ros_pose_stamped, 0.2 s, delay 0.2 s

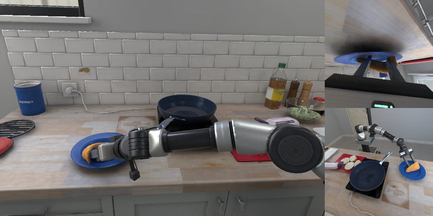R 489 783 29, 63 57 -53, -56 80 20, 56. Camera -166 616 487, 92 -8 -39, -8 -100 2
pose: {position: {x: 0.4893, y: 0.7828, z: 0.0288}, orientation: {x: -0.216, y: 0.847, z: 0.226, w: 0.430}}
gripper: {position: 0.0560}

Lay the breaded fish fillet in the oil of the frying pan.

pose: {position: {x: 0.4827, y: 0.7885, z: 0.0057}, orientation: {x: -0.217, y: 0.855, z: 0.238, w: 0.407}}
gripper: {position: 0.0662}
